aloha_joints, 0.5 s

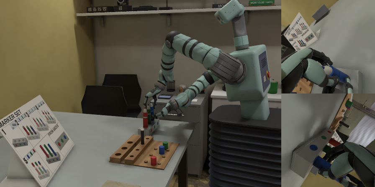R joints 63 37 -82 100 -20 -32 24, 530 49 67, 91 22 -34, -23 97 0, 20, tips 13 22 105, 20 54 105, 6 55 105. L joints 129 12 -134 84 125 -73 161, 541 52 117, 0 0 -100, -56 -83 -1, 30, tips 13 -19 105, 20 -60 105, 5 -61 105. Torso joints 195. Base. Camera -231 1541 610, 48 -85 -24, -88 -48 -3
[2.246, 0.216, -2.345, 1.474, 2.174, -1.282, 2.810, 0.37, 0.013, -0.019, 0.105, 0.020, -0.060, 0.105, 0.005, -0.061, 0.105, 1.098, 0.641, -1.423, 1.751, -0.354, -0.550, 0.415, 0.25, 0.013, 0.022, 0.105, 0.020, 0.054, 0.105, 0.006, 0.055, 0.105, 0.195, 0.000, 0.000, 0.000]

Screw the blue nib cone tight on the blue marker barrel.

[2.245, 0.216, -2.345, 1.473, 2.173, -1.282, 2.810, 0.28, 0.013, -0.019, 0.104, 0.020, -0.053, 0.105, 0.005, -0.054, 0.105, 1.097, 0.640, -1.423, 1.749, -0.355, -0.549, 0.415, 0.07, 0.014, 0.036, 0.101, 0.019, 0.048, 0.104, 0.005, 0.049, 0.102, 0.195, 0.000, 0.000, 0.000]
